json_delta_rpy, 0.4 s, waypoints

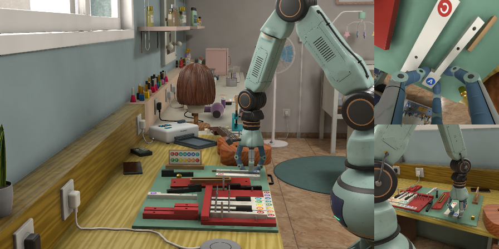R 291 -190 25, 1 0 -100, 1 -100 0, 33, tips 0 -24 147, 21 12 147, -21 13 147. Base. Camera 371 1483 521, 8 -98 -20, -100 -8 -1

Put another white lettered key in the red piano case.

{"arm": {"position": {"x": 0.2, "y": 0.5, "z": 3.4}, "grip": 0.10, "thumb": {"thumb_x": 0.0, "thumb_y": 7.6, "thumb_z": -3.0}, "index": {"index_x": -2.8, "index_y": -3.6, "index_z": -1.0}, "middle": {"middle_x": 6.1, "middle_y": -7.5, "middle_z": -3.3}}}
